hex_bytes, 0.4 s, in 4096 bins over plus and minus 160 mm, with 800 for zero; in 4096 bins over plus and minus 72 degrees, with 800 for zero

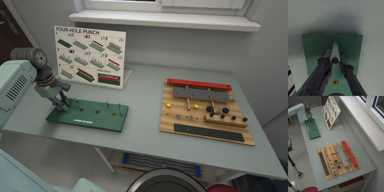R -378 463 376, 0 100 0, 15 0 99, 15. Base. Camera 504, 0 73 69, 100 0 0

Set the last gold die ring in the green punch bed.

80180080980080080FC9B800800800
